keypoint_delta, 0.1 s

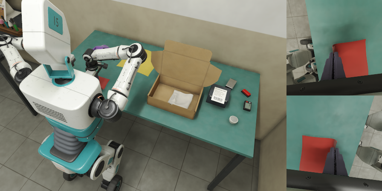R -296 983 880, 0 100 0, -34 0 -94, 2. L -478 983 948, 0 100 0, 34 0 94, 2. Base. Camera 1018, 0 77 63, 100 -1 0

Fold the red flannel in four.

R497510492499500495502500504 L497510492498500495501500504 B500500500
